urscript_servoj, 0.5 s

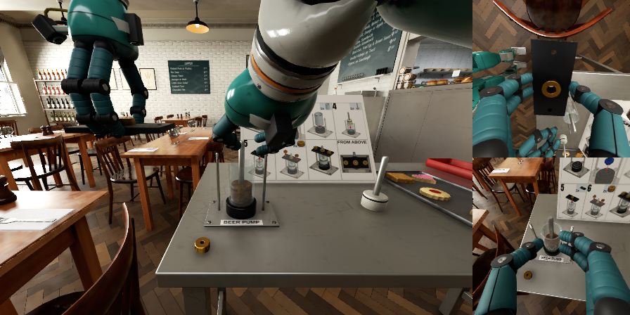R joints 81 40 -69 129 -153 97 0, 475 -21 174, 81 12 -57, 14 -99 0, 24, tips 0 -21 146, 12 20 147, -12 20 146. L joints 91 57 -60 98 -83 101 62, 461 165 208, -1 0 -100, 100 0 -1, 53, tips 0 35 145, 12 -34 146, -12 -34 146. Torso joints 483. Base. Head 0 17. Camera 202 0 234, 96 0 -29, 0 -100 0
servoj([1.4061, 0.6965, -1.2040, 2.2509, -2.6761, 1.6952, -0.0024]) # right
rq_move(207) # right
set_thumb([0.000, -0.021, 0.146]) # right
set_index([0.012, 0.020, 0.147]) # right
set_middle([-0.012, 0.020, 0.146]) # right
servoj([1.5840, 0.9905, -1.0427, 1.7144, -1.4404, 1.7705, 1.0840]) # left
rq_move(149) # left
set_thumb([0.000, 0.035, 0.145]) # left
set_index([0.012, -0.034, 0.146]) # left
set_middle([-0.012, -0.034, 0.146]) # left
set_torso([0.483])
set_base([0.000, 0.000, 0.0000])
set_head([-0.0015, 0.2994])

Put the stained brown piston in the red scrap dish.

servoj([1.3999, 0.6873, -1.2157, 2.1211, -2.6942, 1.5816, -0.0512]) # right
set_index([0.012, 0.019, 0.146]) # right
set_middle([-0.012, 0.021, 0.147]) # right
servoj([1.5848, 0.9899, -1.0429, 1.7135, -1.4401, 1.7710, 1.0839]) # left
rq_move(178) # left
set_thumb([0.000, 0.018, 0.141]) # left
set_index([0.012, -0.021, 0.144]) # left
set_middle([-0.012, -0.021, 0.144]) # left
